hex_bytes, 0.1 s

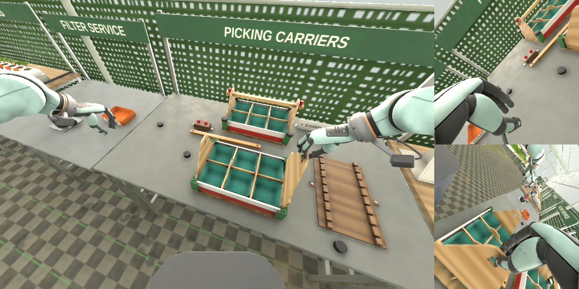R 249 329 251, -3 100 9, -95 -6 30, 1, tips 13 33 105, 18 47 106, 3 47 106. L -361 338 367, 0 100 0, -34 0 -94, 18, tips 13 -24 105, 18 -55 105, 3 -54 105. Base. Head 0 42. Camera 578, 0 75 66, 100 0 0

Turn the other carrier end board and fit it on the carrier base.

8127F2810800800800FFF800800800800800800800800800800800800800800800C6A800800800800800800800800800800800800800800
